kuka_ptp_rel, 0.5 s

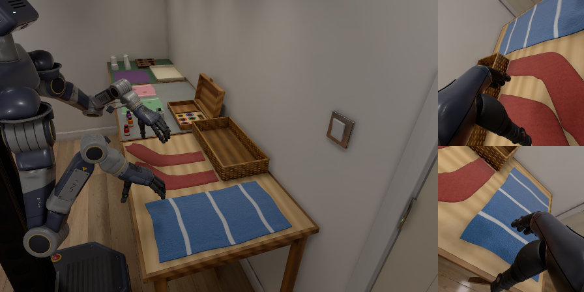R joints 89 17 -71 141 25 -106 3, 342 -257 892, 0 0 -100, 100 0 0, 96, tips 15 -12 123, 21 106 124, 4 106 125, -13 107 122, -28 104 102. L joints 50 53 -75 120 50 -75 1, 441 76 913, 20 -1 -98, -60 79 -13, 96, tips 15 12 123, 21 -106 124, 4 -106 125, -13 -107 122, -28 -104 102. Torso joints 517. Base. Camera 280 -1014 1507, 34 80 -50, 93 -37 4

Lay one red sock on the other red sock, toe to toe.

R: PTP_REL {A1 -0.09, A2 0.07, A3 0.03, A4 -0.04, A5 0.01, A6 0.01, A7 0.07}
L: PTP_REL {A1 9.33, A2 2.67, A3 -12.13, A4 4.18, A5 9.30, A6 3.88, A7 -1.04}
